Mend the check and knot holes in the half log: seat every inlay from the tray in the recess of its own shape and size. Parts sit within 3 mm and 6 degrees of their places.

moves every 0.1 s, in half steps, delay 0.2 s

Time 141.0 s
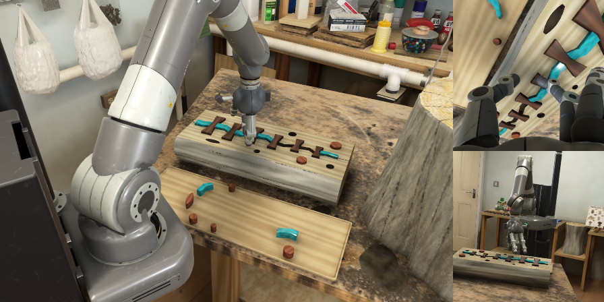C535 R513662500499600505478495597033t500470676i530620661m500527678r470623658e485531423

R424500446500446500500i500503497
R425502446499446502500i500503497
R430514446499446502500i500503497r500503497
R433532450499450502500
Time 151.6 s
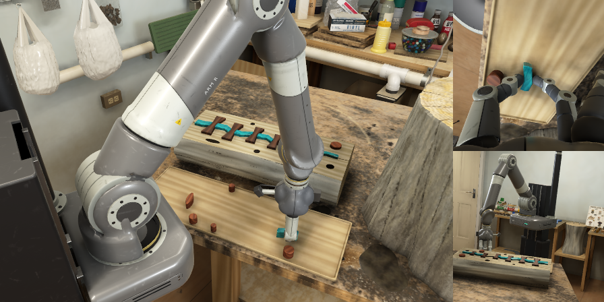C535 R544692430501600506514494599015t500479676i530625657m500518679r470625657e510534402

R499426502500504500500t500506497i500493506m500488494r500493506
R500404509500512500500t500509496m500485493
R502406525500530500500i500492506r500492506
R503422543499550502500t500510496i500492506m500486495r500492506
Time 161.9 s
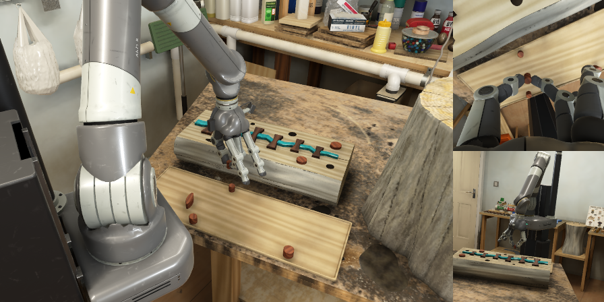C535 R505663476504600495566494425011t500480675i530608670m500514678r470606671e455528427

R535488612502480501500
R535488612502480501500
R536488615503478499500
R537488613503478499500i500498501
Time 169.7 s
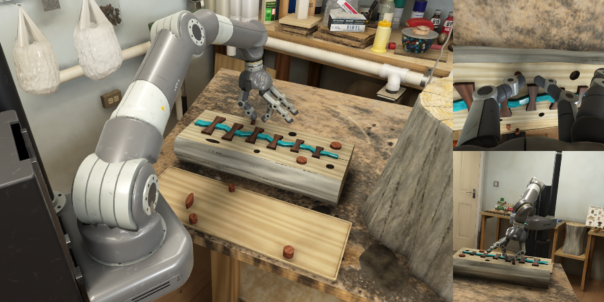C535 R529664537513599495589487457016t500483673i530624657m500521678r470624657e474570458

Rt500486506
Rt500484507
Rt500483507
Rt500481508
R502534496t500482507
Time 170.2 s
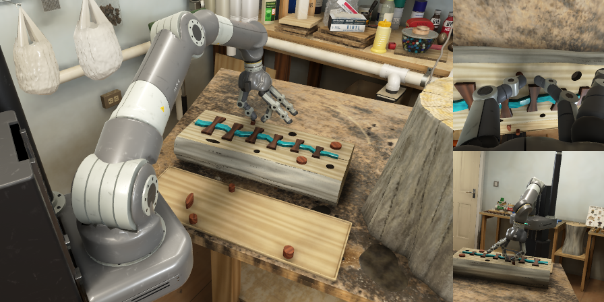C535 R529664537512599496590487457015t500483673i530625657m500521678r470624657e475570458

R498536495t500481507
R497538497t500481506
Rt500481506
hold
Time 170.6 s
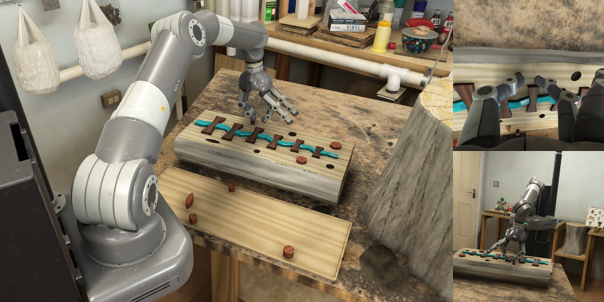C535 R529664537512599496589487457019t500479675i530625657m500521678r470624657e474570457

Rt500480506
R499536497t500476505m500503500
R499520497t500470504m500507500r500501500
R497502497t500469504
R491486496t500471503
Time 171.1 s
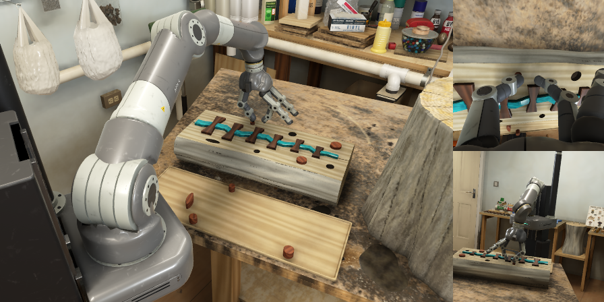C535 R529664537512599496589487457022t500477675i530625657m500523678r470624657e475570457

R488474488t500488501
R486470463503502499500t500510498r500501499
R478484437504504500500t500517497
R471492428506506501500t500516498
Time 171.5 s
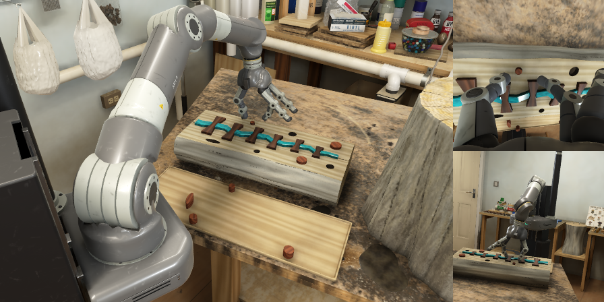C535 R527660533512599495589487457052t500453679i530625657m500528678r470623658e471562455

R466498419506506501500t500510498r500502498
R463502407506506501500
R462504395506508501500
R459506387506510501500
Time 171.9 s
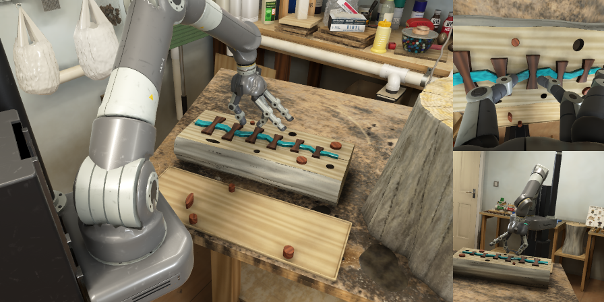C535 R520659515512599501587490452037t500468676i530625657m500528678r470623659e463543443

R456512384506510501500
R452520382506508501500
R459540391506508501500r500503497
R470572416504506500500
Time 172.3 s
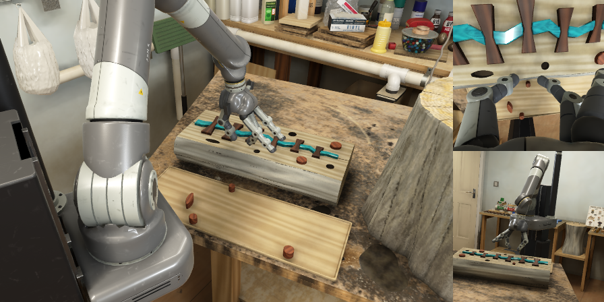C535 R510662490512599506584493446036t500469676i530625657m500528678r470623659e458528426

R479592449502504501500
R490590478
R497570492
R500546496
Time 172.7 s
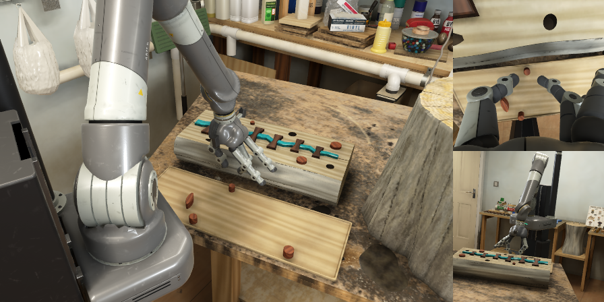C535 R505679478512599509582495443036t500469676i530625657m500528678r470622659e460530429

R501526498
R500510500
hold
R500500500
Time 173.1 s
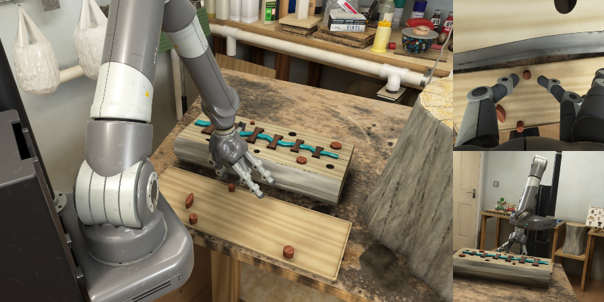C535 R505686478512599508582495443036t500469676i530625657m500528678r470622659e463533433

hold
R500508500t500505500m500495500r500502498
R500522500
R500530500t500505500m500495500
R500528500t500505500m500495500
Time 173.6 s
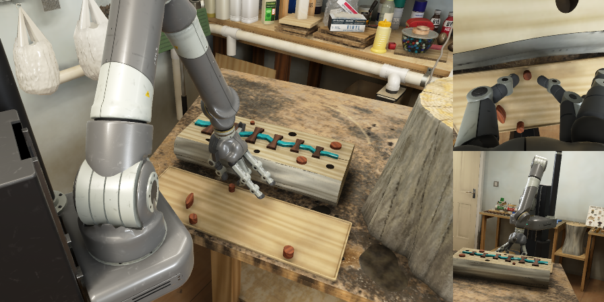C535 R505687478512599508582495443035t500469676i530625657m500528678r470622659e463534433

R500518500t500505500m500495500
Rt500505500m500495500
R500502500t500505500m500495500
Rt500505500m500495500
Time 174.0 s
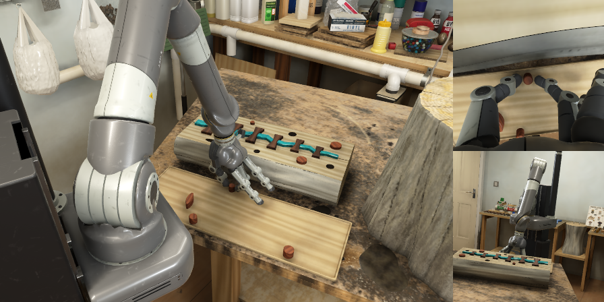C535 R505693478512599508582495443021t500476676i530625657m500521678r470621660e465537437

R500492500t500501500m500497499
R500476500t500504498i500497502m500492496r500501499
R501452498t500507497i500493506m500486494r500497502
R501422498t500509496i500493506m500485494r500493505
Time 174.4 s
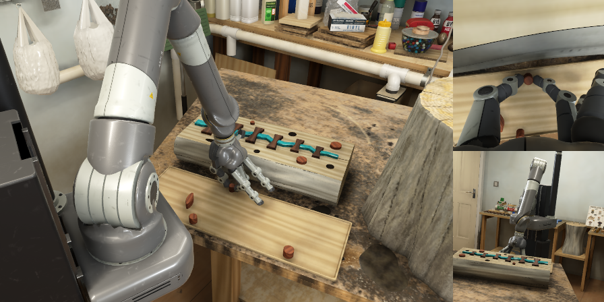C535 R505691478512599509582495443017t500479676i530625657m500519679r470621660e464536436

R508402506t500510497i500492506r500492506
R525394522t500509497i500492506r500495504
R545408540i500492506r500498501
R564440558498502499500i500492505
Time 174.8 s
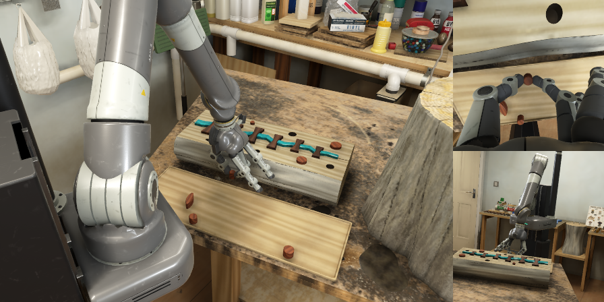C535 R506676478512599509582495443015t500479675i530618663m500517678r470611668e460528427

R570468563i500492505
R563484555500502500500i500492505r500502498
R546494538i500492505
R528504521i500492504
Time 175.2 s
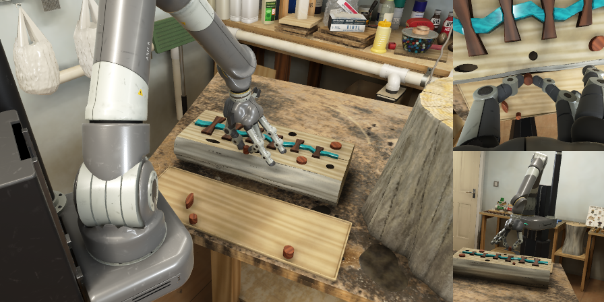C535 R520661491513599508581494442015t500479675i530607670m500517678r470604673e463530429

R512510512
R504506506
Ri500496501
hold
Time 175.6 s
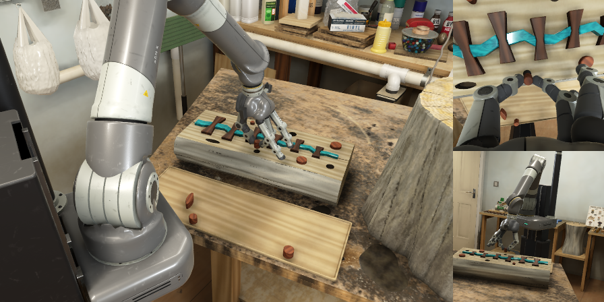C535 R525662495512599508581495442015t500479675i530598675m500517678r470602674e465533432

hold
hold
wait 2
R500502500501500503500
R500504500503500503500
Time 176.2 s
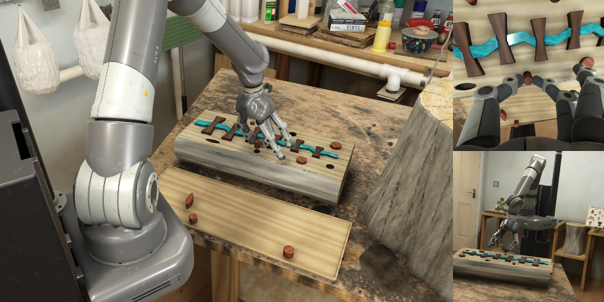C535 R525662495513599509581495442015t500479675i530594676m500517678r470602674e465532432

R501512498
R501518498
R500518500
R500512500
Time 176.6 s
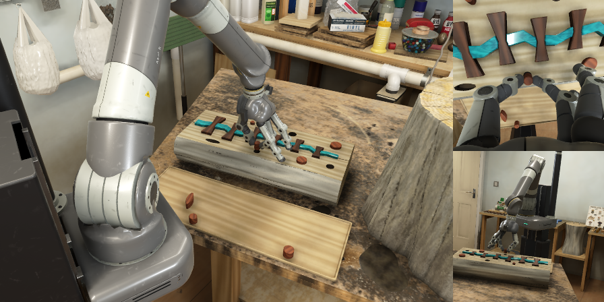C535 R525664495511599510581497442015t500479675i530594676m500517678r470602674e467533432

R500506500
R498504499
R500504500
R500502500
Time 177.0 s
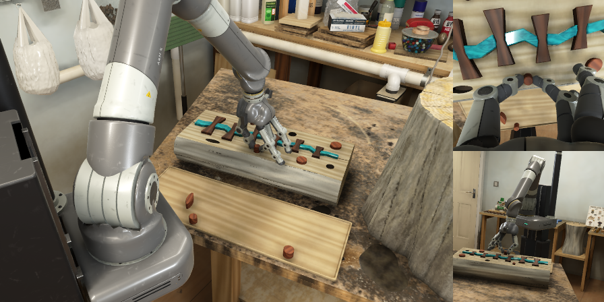C535 R525667495511599510581497442015t500479675i530594676m500517678r470602674e467534433

hold
hold
Rt500507498m500490497r500505497
R500502500t500502499m500496499r500502499
Rt500499500m500501500r500501500
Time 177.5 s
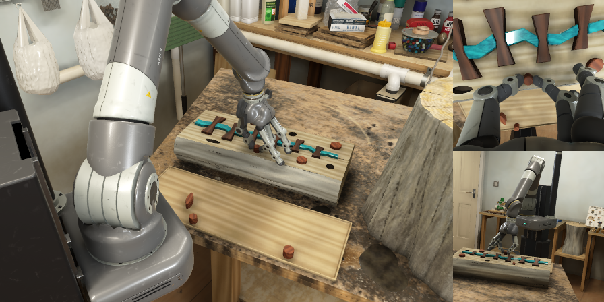C535 R525667495511599510581497442015t500479676i530594676m500517678r470602674e467534433

Rt500498500m500502500
R500500500t500497500m500503500
R501496498t500497500m500503500r500499501
R501482498t500497500i500506498m500503500r500503498
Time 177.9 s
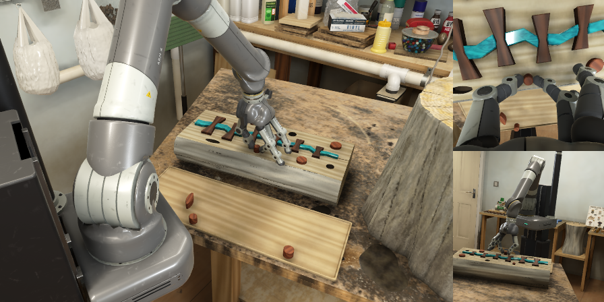C535 R525667495511599510581497442019t500478676i530594676m500520678r470602674e467534433

R503466499497500501500i500514493r500510493
R514466493485500500500i500517491r500513491
R524478487472502498500i500516490m500501500r500513491
R522494490474502499500i500515489r500516488
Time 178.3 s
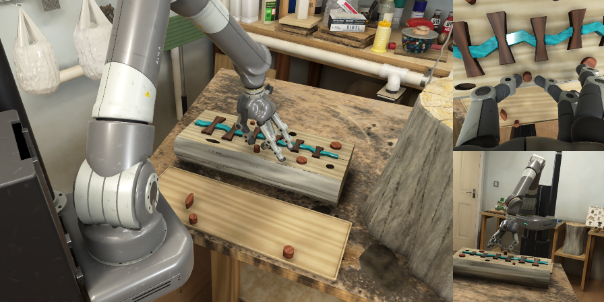C535 R526662495511599508581496442024t500475676i530603672m500522678r470604673e467533432

R516506494485500500500i500513490r500511491
R507512494494500499500r500507494
R503516499i500506496r500506495
R500520500i500503498
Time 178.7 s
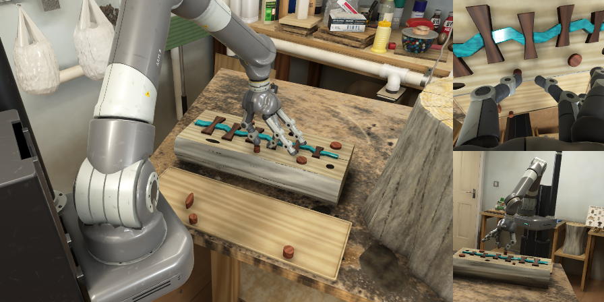C535 R530662492511599492580486442025t500475675i530622659m500523678r470620661e466538438

R500522500r500504497
R503524499t500497502
R503528499498500499500
R503530497t500496503
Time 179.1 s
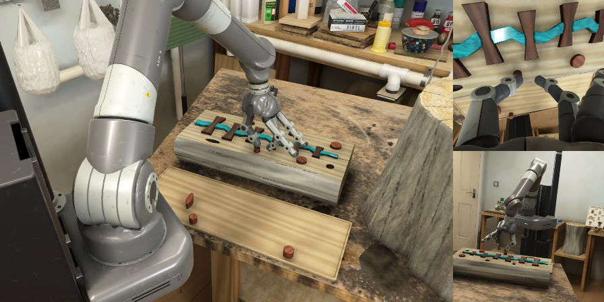C535 R530664493511599493581487442023t500477674i530625657m500523678r470625657e466539438

R503530497t500495503
R504532495t500493503
Rt500492504
Rt500490504
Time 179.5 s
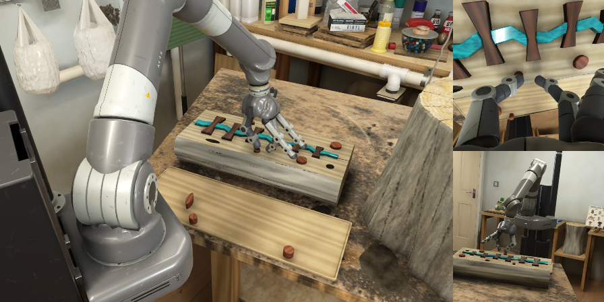C535 R529665493510599494581488442021t500479674i530625657m500523678r470623659e467540439

Rt500489505
R506528496t500484505m500505500
R506516496t500481505r500502498
R504502495t500480505m500505500
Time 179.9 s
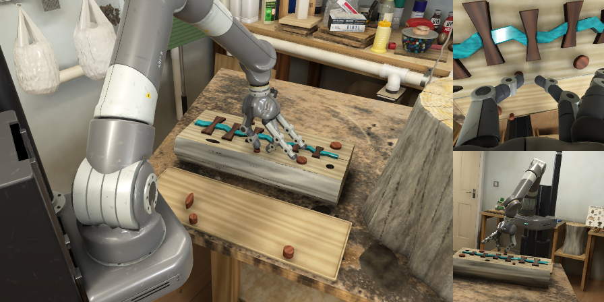C535 R529665493510599494581488442022t500478674i530625657m500524678r470623659e468540439

R501486498t500481505
R490476498t500483503
R463476485501494498500t500497500r500503497
R434486466502488501500t500507498
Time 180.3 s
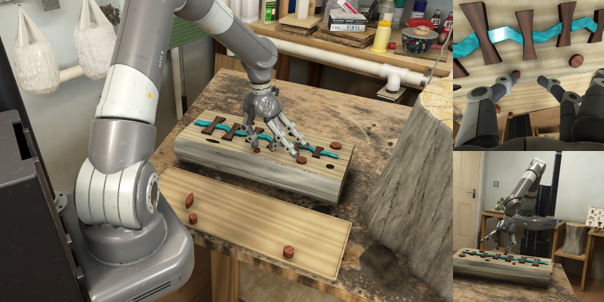C535 R530662492511599492581487442043t500462678i530625657m500528678r470623659e467539438

R413512454501484503500t500511498
R407536449501484503500t500509498
R404548450500484504500
R404548450500482504500
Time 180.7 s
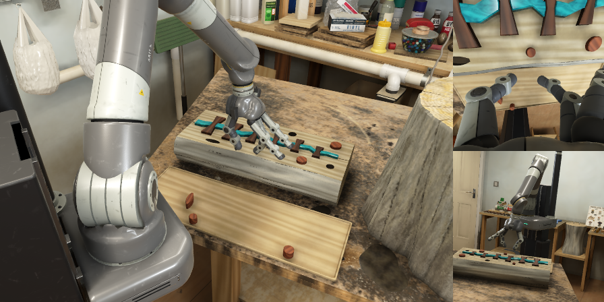C535 R512664483510599495587488451039t500467677i530625657m500529678r470622659e459530429

R405548448500482504500
R404548450502484505500
R408546452502484505500
R416542453501484503500
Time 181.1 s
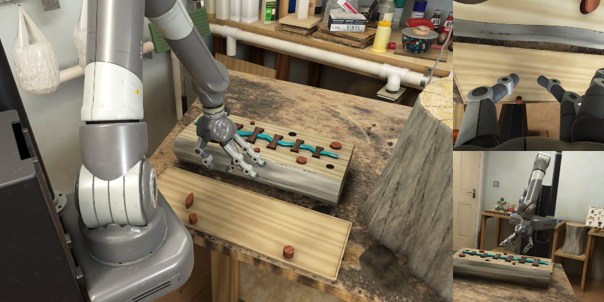C535 R491675472508600497593492463037t500469676i530625657m500529678r470622659e454526425

R430538462501488503500
R444532473500492504500
R468526483
R486522492499496502500
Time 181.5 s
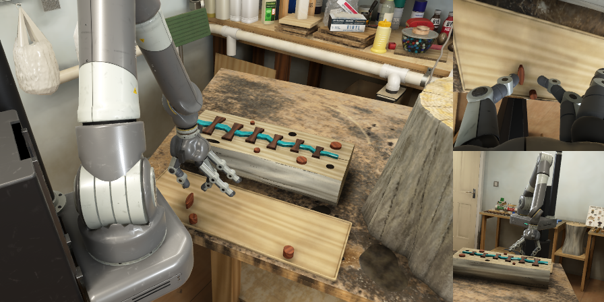C535 R476682464507600499596493472037t500469676i530625657m500529678r470622659e450526424

hold
R501504498500500500500
hold
R500500500
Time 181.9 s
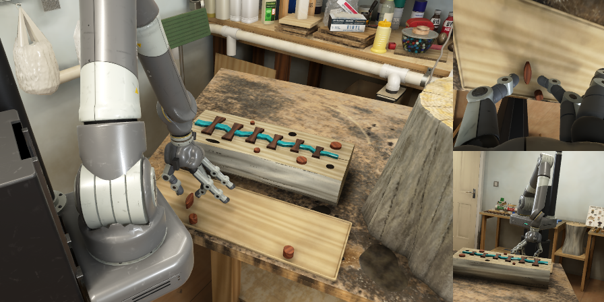C535 R473686463506600498596494474037t500469676i530625657m500529678r470622659e450528426

R500502500t500505500m500496500r500502498
R500516500t500506500m500495500
R500530500m500495500
R499530502t500506500m500495500
R500522500t500506500m500495500
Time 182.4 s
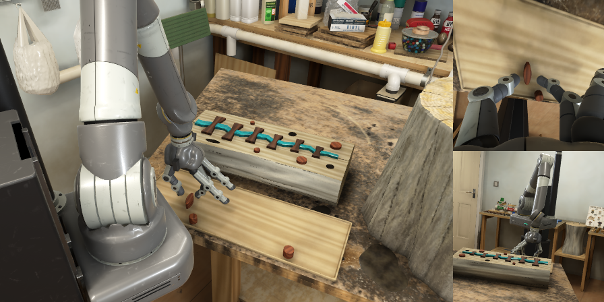C535 R473689463506600498596494474030t500473676i530625657m500525678r470622660e450530429

R501512498t500506500m500495500
Rt500506500m500495500
Rt500506500m500495500
R500496500t500501499m500498499
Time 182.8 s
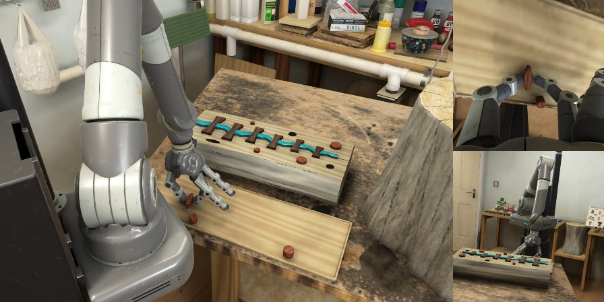C535 R473693463506600498596494474018t500479676i530625657m500520678r470621660e451532432

R500482500t500504498i500499501m500493497r500502498
R501466503500502500500t500507497i500495505m500487495r500498502
R504448515500516500500t500510496i500491508m500485494r500494505
R510438531500534500500i500491507r500492506
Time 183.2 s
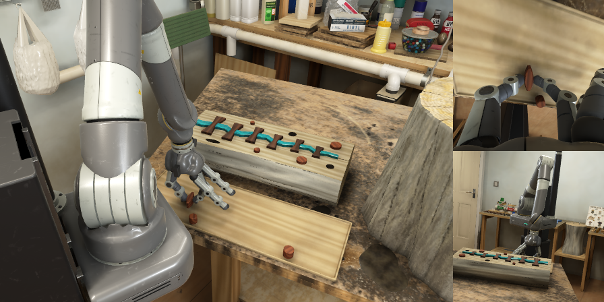C535 R473690463506600499596494474015t500480676i530624657m500519678r470621660e450529429

R515442549500548500500i500492506r500491506
R520452557500558500500i500492506m500486495r500493505
R522460563500564500500i500492505r500492505
R522462563500566500500i500492505r500492505
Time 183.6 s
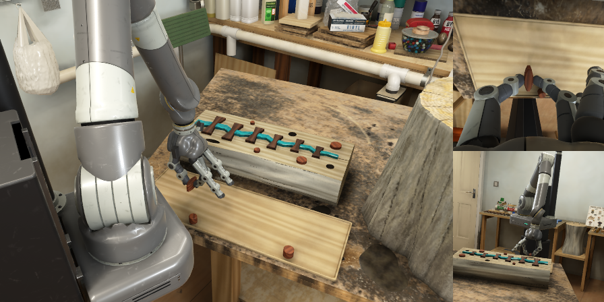C535 R475679469505600498588495452014t500481676i530615665m500518678r470613667e447526424

R522462563500566500500
R522462563500564500500i500493504r500494503
R522462563500564500500i500493504r500495502
R522462563500564500500
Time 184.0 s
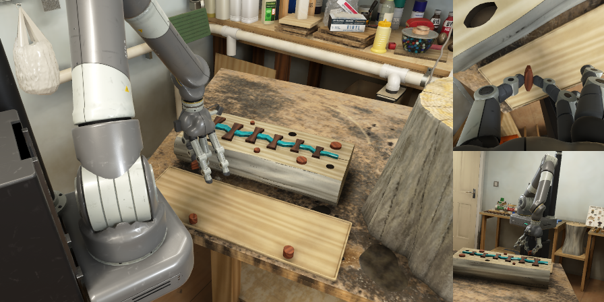C535 R480669485503600495548495412014t500481676i530606671m500518678r470604672e441531429

R520462562500564500500i500496502r500495502
R520464562500564500500i500497501r500495502e484534535
R521470560500562500500
R519480555500556500500i500498501
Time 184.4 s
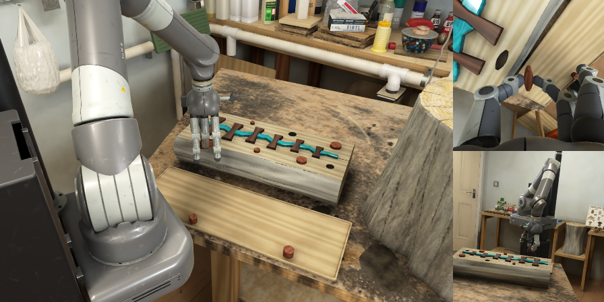C535 R484661497501600494506494400014t500481676i530600675m500518678r470599674e439535434

R516502542502544501500i500497501
R513522530503532499500
R507528514501516498500
R501524503500504500500
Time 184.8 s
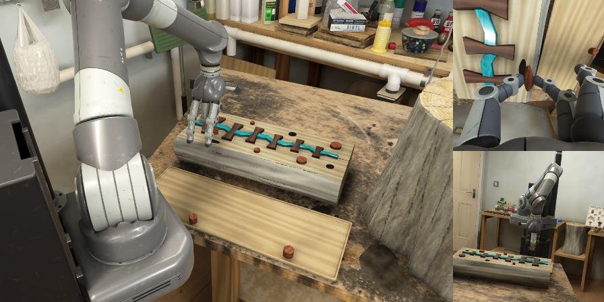C535 R489658509498600494461494408014t500481676i530596676m500518678r470595676e438545443

R500514500
hold
hold
hold
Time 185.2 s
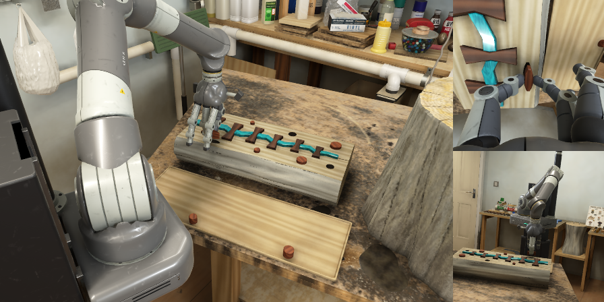C535 R489662511498600494457494410014t500481676i530594676m500518678r470595676e438548445

hold
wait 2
R503510499505502509500
R504518500506502516500
R505518498505502513500
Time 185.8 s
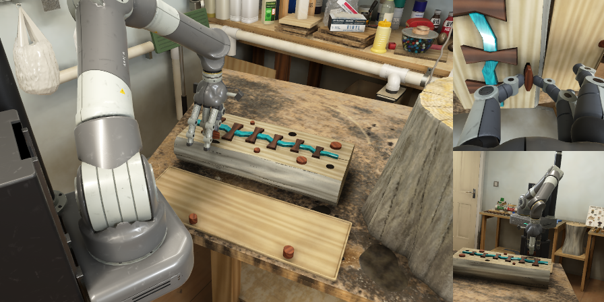C535 R489663511497600495457494410014t500481676i530594676m500518678r470595676e439547445

R503514499502500505500
hold
R500502500
R502502501498500495500
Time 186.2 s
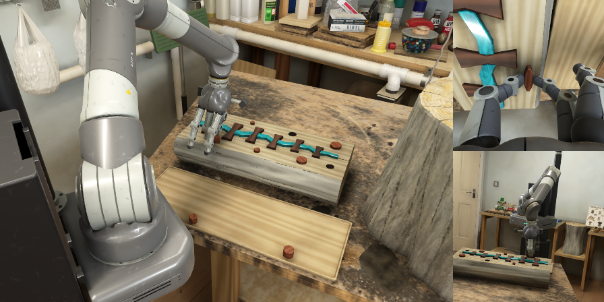C535 R490666511489599498457493410014t500481676i530594676m500518678r470595676e443548446

R500502500495500491500
R496502500494500489500
R496504500495500487500
R497502501
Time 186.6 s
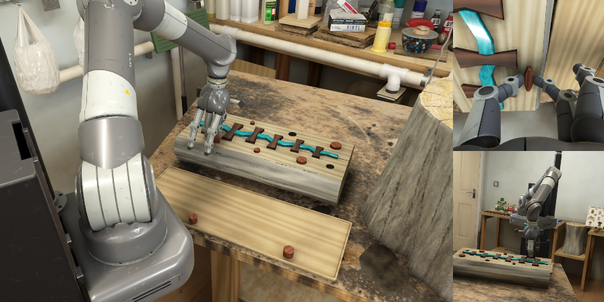C535 R490667511493600496457493410014t500481676i530594676m500518678r470595676e441549447

R499500502499500497500
hold
R501500498
Rt500507498m500489496
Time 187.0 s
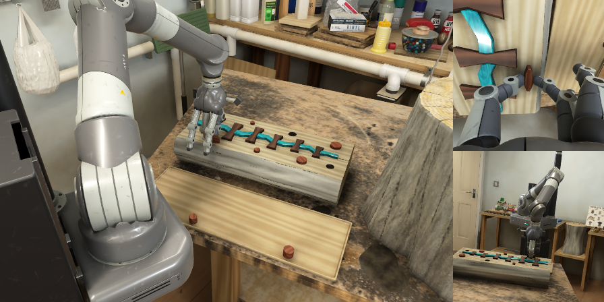C535 R489667511499600493457494410014t500481675i530594676m500518678r470595676e437550447

Rt500502499m500496499
R500502500t500499500m500501500
Rt500498500m500502500
R500500500t500496500m500503500
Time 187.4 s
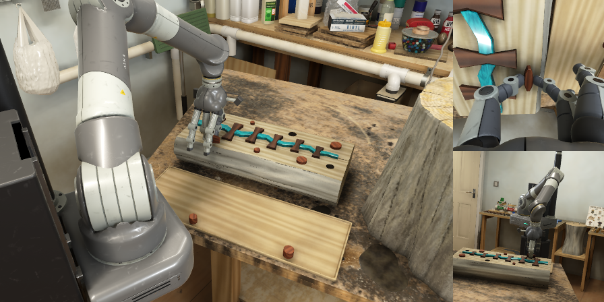C535 R489667511499600494456494410015t500480676i530594676m500519678r470595676e437550447

Rt500495500m500503499
R500496500t500486500i500514492m500511499r500514493
R500482500t500485500i500520489m500509500r500517491
R500468496500498500500t500490500i500522487r500517490
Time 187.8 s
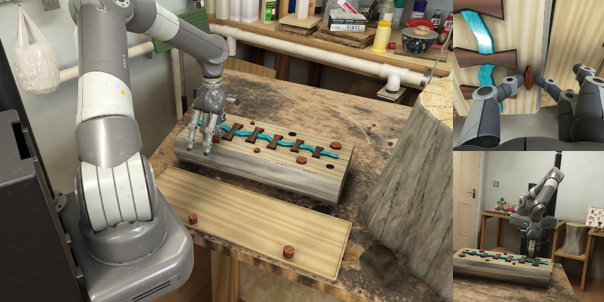C535 R489667511499600493456494410021t500477675i530595676m500522678r470595676e437550447

R495460472500490500500t500497500i500515490r500516489
R491462443500480500500i500512491r500514490
R486488419500470500500r500511492
R482522404500464500500i500505495r500506495
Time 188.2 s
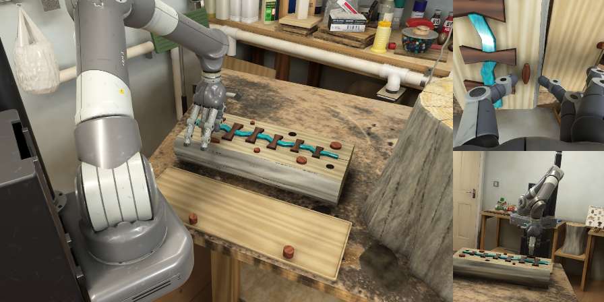C535 R488660507499600494462494408041t500466676i530617663m500530678r470616664e436542440

R481540401499462502500
R481542401499462502500i500501499
R482542400500464500500i500505496
R484542400500464500500i500505496r500502498
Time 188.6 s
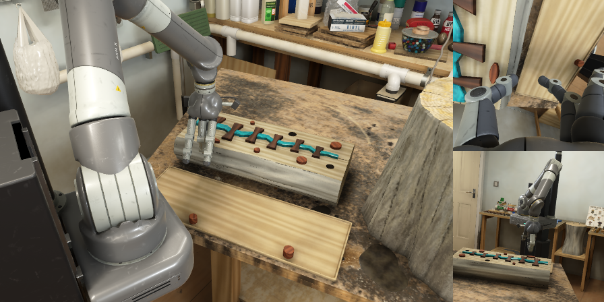C535 R485665486500600494488494401040t500467676i530621661m500530678r470623658e437532430

R481542401498462499500
R483542402498464499500
R483540407499466502500
R485538412499468502500
